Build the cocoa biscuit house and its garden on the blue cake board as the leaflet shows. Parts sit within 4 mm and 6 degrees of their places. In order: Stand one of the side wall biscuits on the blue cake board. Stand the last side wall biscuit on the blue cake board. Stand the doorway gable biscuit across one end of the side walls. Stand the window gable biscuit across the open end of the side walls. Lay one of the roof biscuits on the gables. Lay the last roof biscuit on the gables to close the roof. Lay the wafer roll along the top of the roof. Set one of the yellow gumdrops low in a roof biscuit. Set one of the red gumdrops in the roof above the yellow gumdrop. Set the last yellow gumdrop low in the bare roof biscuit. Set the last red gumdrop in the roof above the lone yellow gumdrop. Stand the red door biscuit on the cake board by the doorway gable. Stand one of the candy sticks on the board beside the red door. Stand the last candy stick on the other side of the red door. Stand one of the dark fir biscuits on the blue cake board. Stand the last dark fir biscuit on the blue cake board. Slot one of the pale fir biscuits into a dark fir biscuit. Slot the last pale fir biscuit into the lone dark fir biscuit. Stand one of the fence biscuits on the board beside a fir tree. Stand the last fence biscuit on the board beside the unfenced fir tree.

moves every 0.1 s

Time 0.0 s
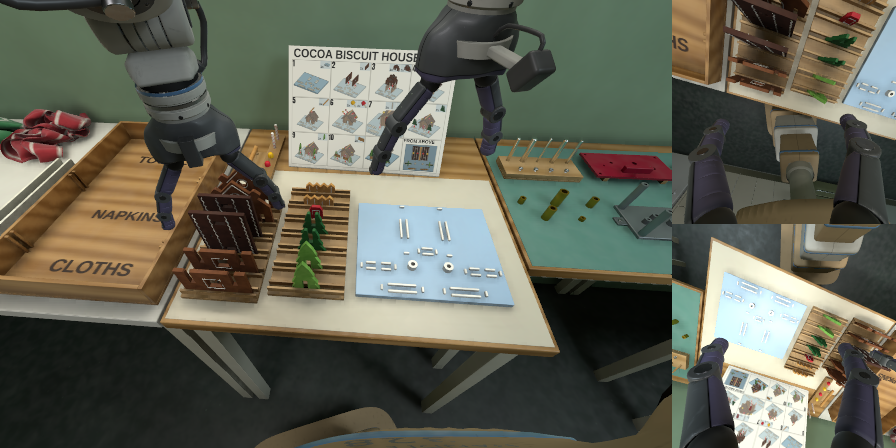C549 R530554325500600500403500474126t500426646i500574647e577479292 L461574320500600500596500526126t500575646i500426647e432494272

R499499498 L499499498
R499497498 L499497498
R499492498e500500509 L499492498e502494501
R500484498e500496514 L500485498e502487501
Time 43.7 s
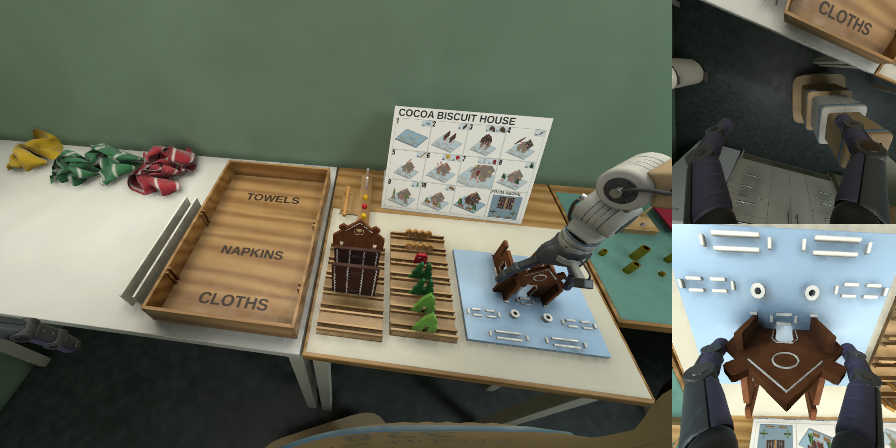C549 R614651337499600500401499513126t500427646i500575646e624544297 L403590276500600500596500526121t500569646i500431647e372503235

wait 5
Rt500508503i500489504
R499498499t500499500i500500501
Rt500498500i500502499
Rt500496499i500503498
Rt500491495i500508495
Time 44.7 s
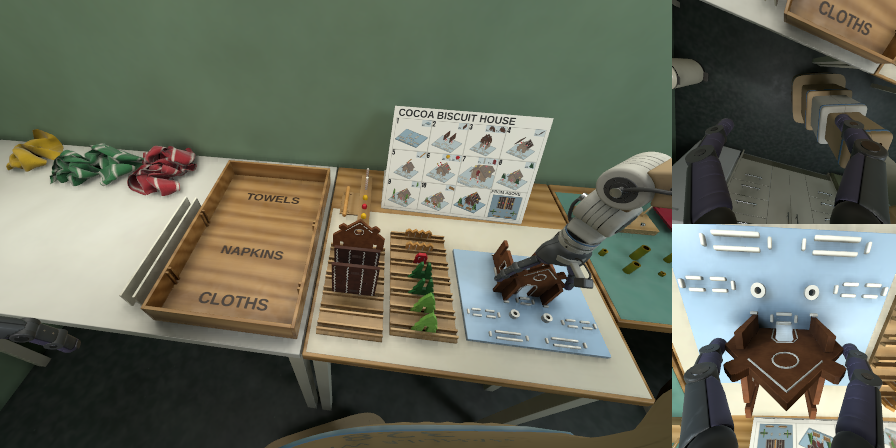C549 R614650337499600500401499513126t500424645i500578645e624544297 L403590276500600500596500526121t500569646i500431647e372503235

hold
Rt500495497i500504498
Ri500500499
Ri500499500
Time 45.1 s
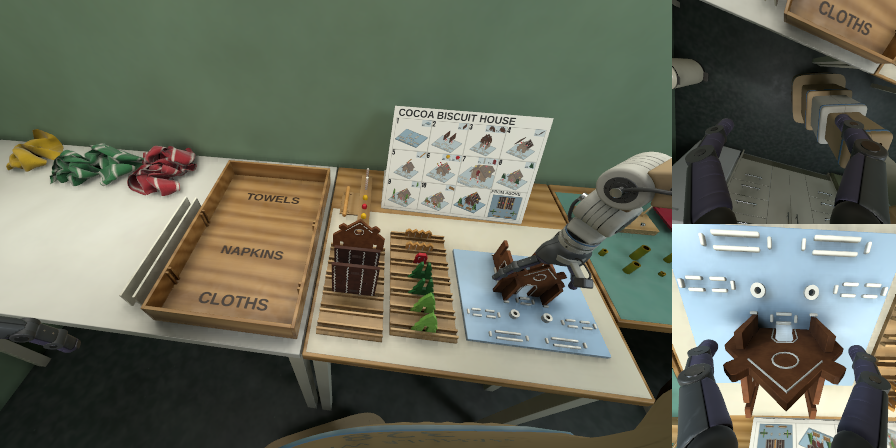C549 R614650337499600500401499513126t500416641i500583641e624544297 L403590276500600500596500526121t500569646i500431647e372503235

Rt500501500
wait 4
R499487499t500499500i500501500
R498474499500498499500
R492461502501493499500
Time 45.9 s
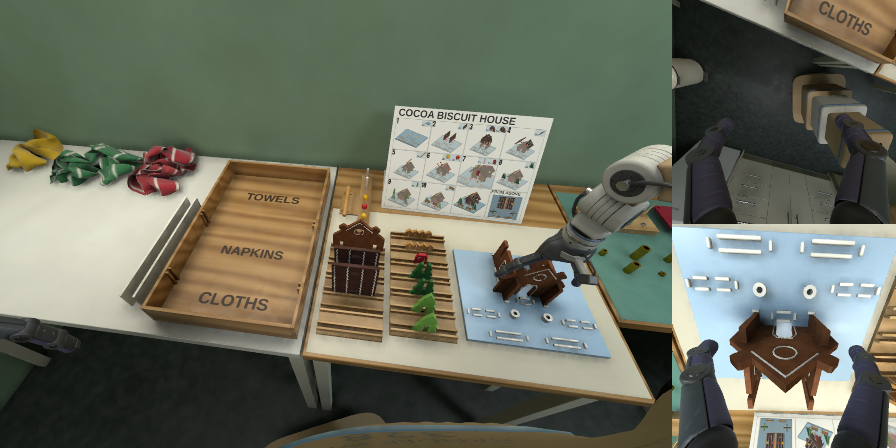C549 R614646337500600500401500512126t500416641i500584641e625542295 L403590276500600500596500526121t500569646i500431647e372503235

R484456505501486500500
R474460509502477499500
R466469513502469499500
R462478513502465498500
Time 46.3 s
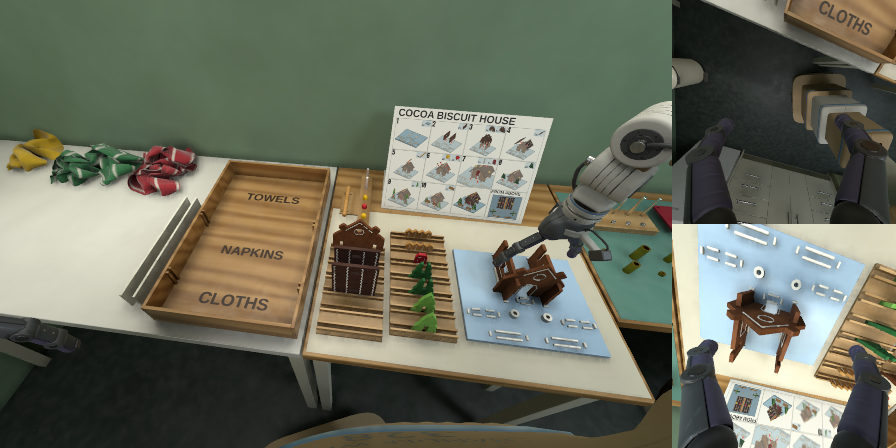C549 R604630342500600503402500482126t500416641i500584641e625536296 L403590276500600500596500526121t500569646i500431647e372503235

R463484512502464498500
R465488511502465498500
R465490510503464497500
R464492509503464497500
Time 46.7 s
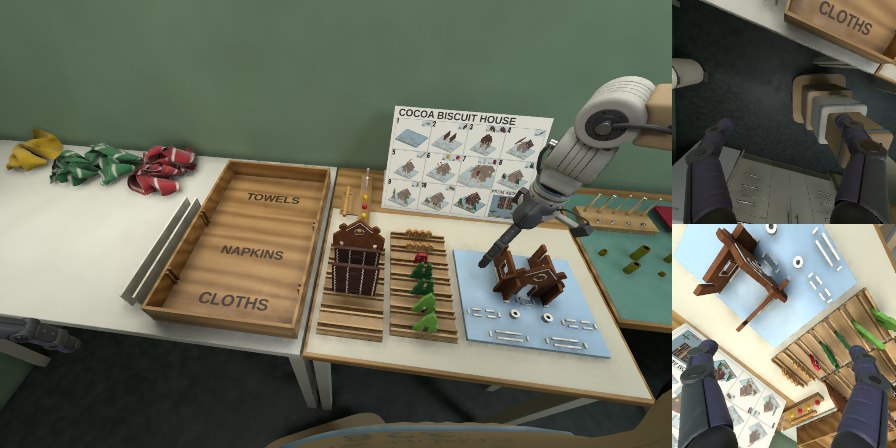C549 R590625347501600507425505434126t500416641i500584641e619533303 L403590276500600500596500526121t500569646i500431647e372503235

R463493509502464497500
R464494510502465496500e473491521
R463494510503465496500e471489520
R463494509503465496500e471491518
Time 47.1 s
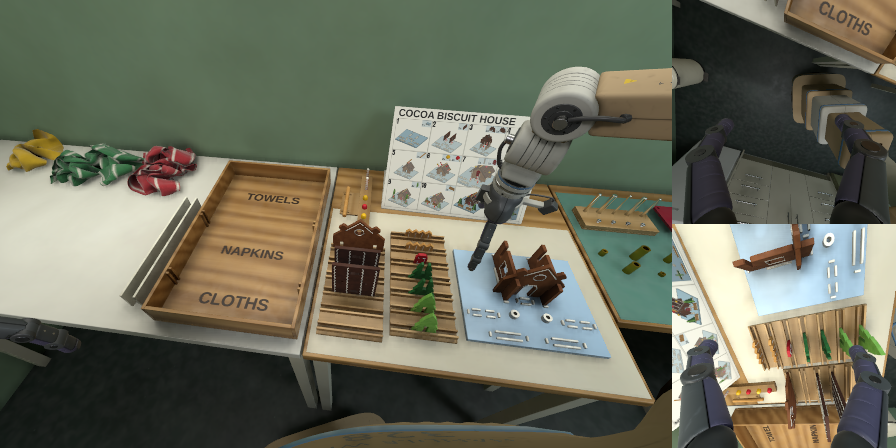C549 R574623352502599511468511406126t500416641i500584641e608530311 L403590276500600500596500526121t500569646i500431647e372503235

R463495508503464495500e470494517
R464495508502465495500
R463496509502465495500
R463497509502465494500
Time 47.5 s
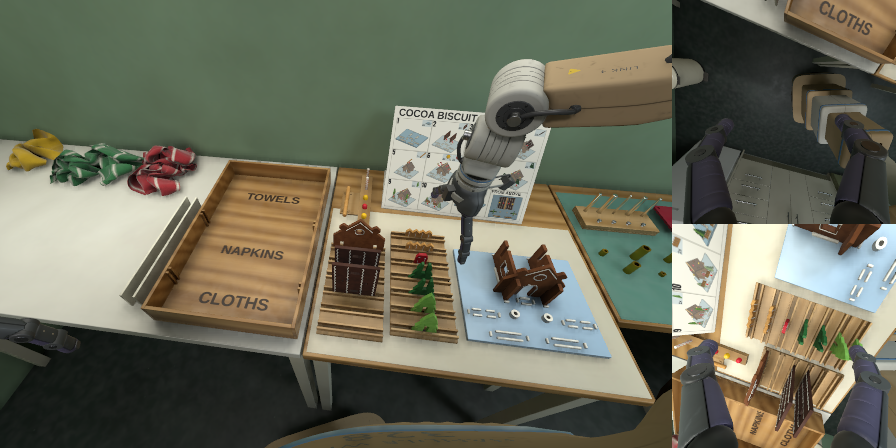C549 R558622356502599515521514403126t500416641i500584641e596527318 L403590276500600500596500526121t500569646i500431647e372503235

R464497508503466494500
R463497507503465494500
R463498507502465493500
R463499507502465492500
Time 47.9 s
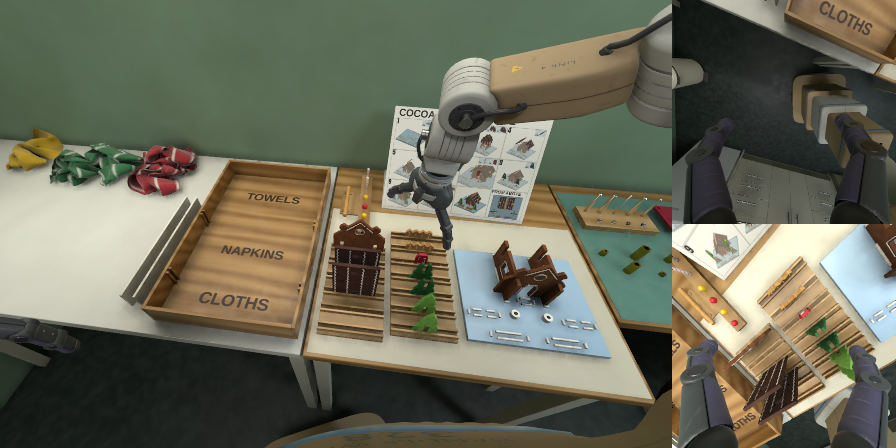C549 R543621360503598519567512426126t500416641i500584641e581525322 L403590276500600500596500526121t500569646i500431647e372503235

R463500508502465492500
R461502508502466492500
R459505509502467493500
R458511510502473494500
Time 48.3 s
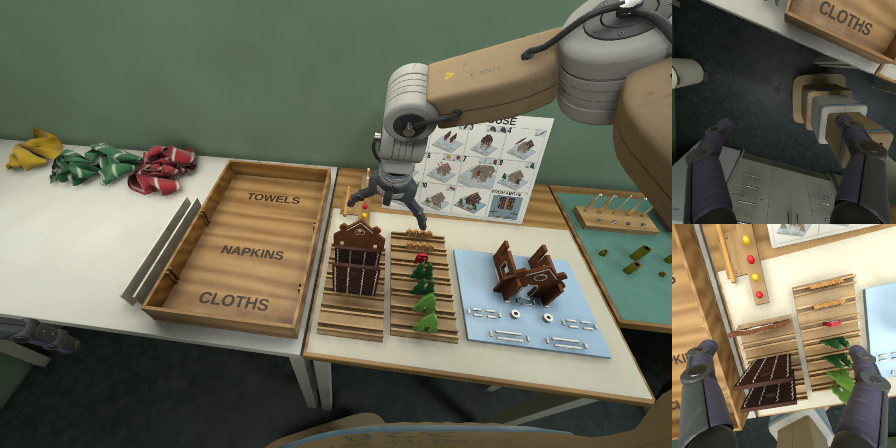C549 R526623364504597523595504469126t500416641i500584641e563526323 L403590276500600500596500526121t500569646i500431647e372503234

R463516509502481496500
R476518506502489498500
R490518503501495499500
R499511501
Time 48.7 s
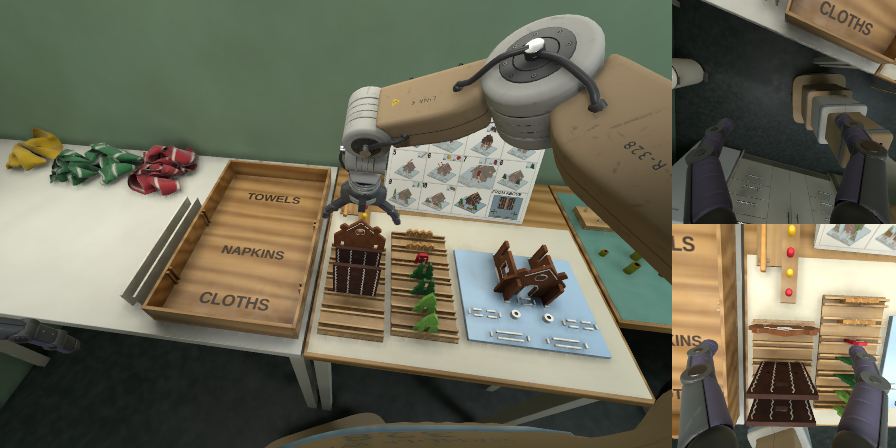C549 R515630367504597525599499488126t500416641i500584641e550533322 L403590276500600500596500526121t500569646i500431647e373503234

hold
hold
hold
hold
hold
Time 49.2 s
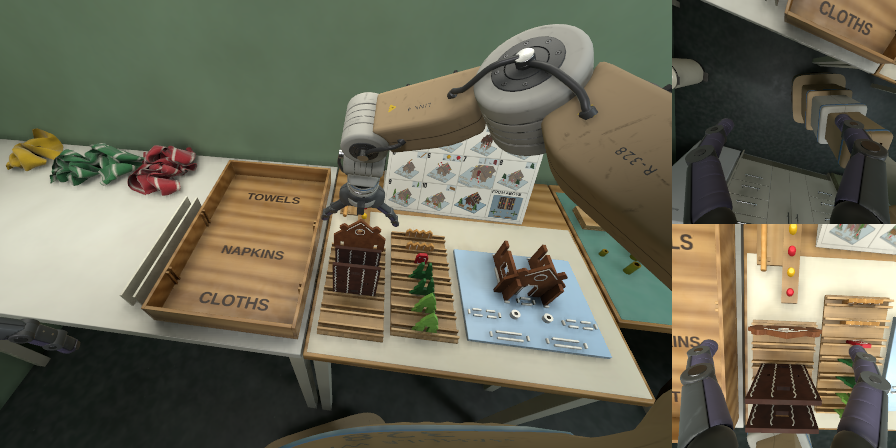C549 R514631367504597525599499488126t500416641i500584641e549534321 L403590276500600500596500526121t500569646i500431647e372503234

R503499499
R505499499
hold
hold
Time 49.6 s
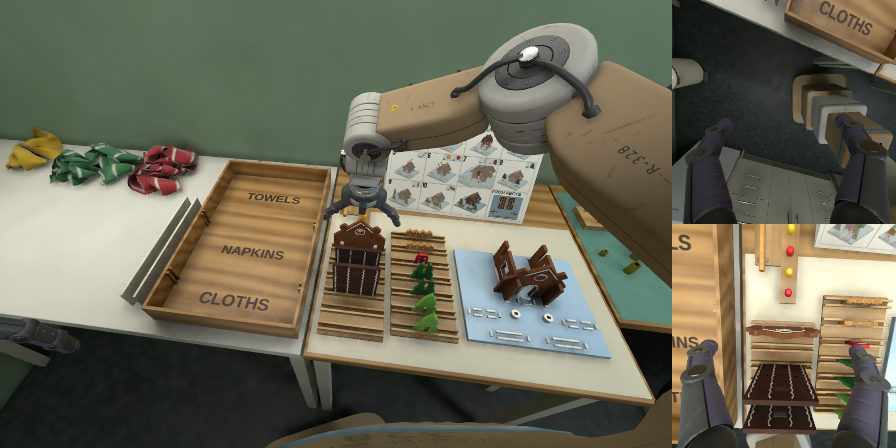C549 R515631367504597525599500487126t500416641i500584641e550534322 L403590276500600500596500526121t500569646i500431647e372503234

hold
R501508500
R501519502e497523500
R502528503501500501500e496532498 Le502501503
